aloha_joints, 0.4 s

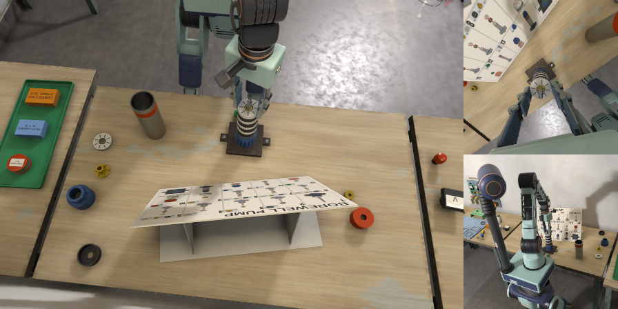R joints -18 18 -3 122 1 40 37, 410 101 189, 0 0 -100, -39 -92 0, 47. Torso joints 367. Base. Camera 799 93 784, -40 -3 -92, -10 99 1
[-0.306, 0.309, -0.052, 2.132, 0.024, 0.704, 0.637, 0.34, 0.367, 0.000, 0.000, 0.000]

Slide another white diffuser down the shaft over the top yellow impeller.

[-0.306, 0.307, -0.052, 2.131, 0.024, 0.707, 0.638, 0.47, 0.367, 0.000, 0.000, 0.000]
